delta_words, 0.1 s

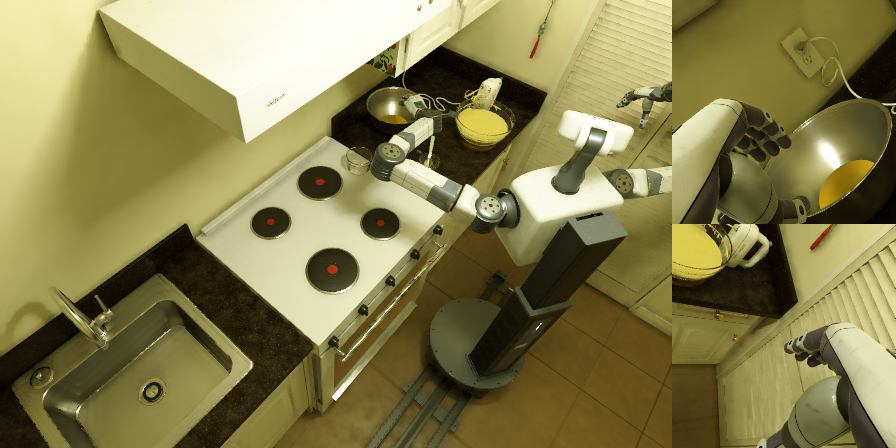R 1049 992 1236, 0 100 0, -26 0 96, 96, tips 15 -12 123, 21 106 124, 4 106 125, -13 107 122, -28 104 102. L 320 1159 1457, -16 83 53, 24 56 -80, 49, tips 15 -15 124, 21 -79 125, 4 -80 126, -12 -80 122, -27 -82 109. Base. Camera 2268, 1 80 60, 100 -1 0

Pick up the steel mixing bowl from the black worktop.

R left 2 up 1 near 2 tipaway 0 L left 1 up 1 near 2 tipaway 0 open 1t500500500i500500500m500500500r500500500 B501497493
